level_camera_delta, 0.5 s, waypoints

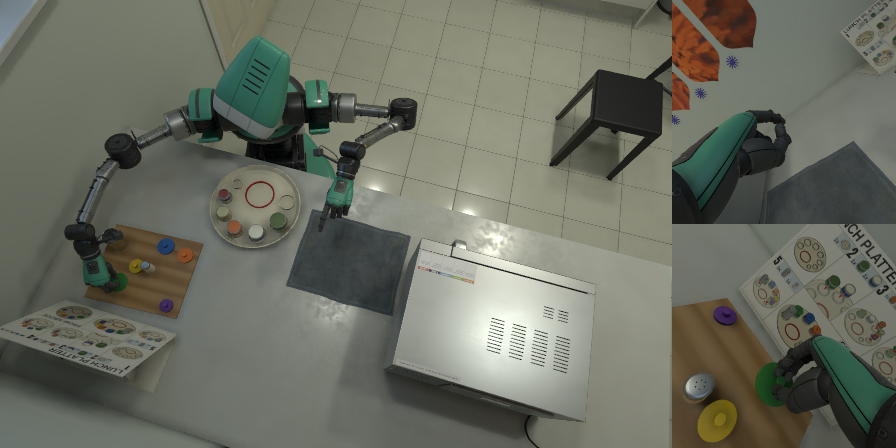R -742 1434 356, 0 100 -1, 18 -1 -98, 7, tips 15 35 124, 24 57 125, 6 57 125, -10 40 60, -21 40 54. L -21 1284 521, -14 88 -45, 26 47 85, 0, tips 33 -78 95, 29 -110 121, 5 -40 64, -10 -38 59, -22 -38 54. Base. Camera 1522, 0 93 36, 100 0 0

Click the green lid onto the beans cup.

R610483548500486499493t501516494i499493498m500492497r500501496l500501497 L500501500t500500501i500500500m500500500r500500500l500500500 B500500500
